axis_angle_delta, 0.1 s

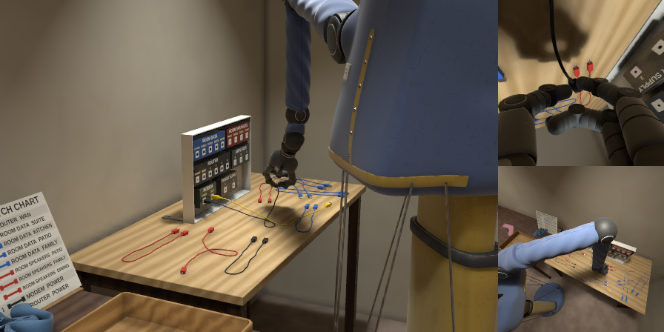R 127 -964 928, 13 -62 -77, 86 -32 40, 0, tips 0 -25 169, 15 2 171, -15 -25 119. Base. Camera 657 1393 1573, -17 -96 -23, -98 18 0

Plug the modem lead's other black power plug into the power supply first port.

position: 2.2 1.1 0.5; rotation: -0.04 0.07 1.00 16.1; gripper: 0.1; thumb: 0.0 1.5 -0.7; index: 0.0 -2.4 -1.7; middle: 0.0 0.0 0.0
base: 0.0 0.0 0.0
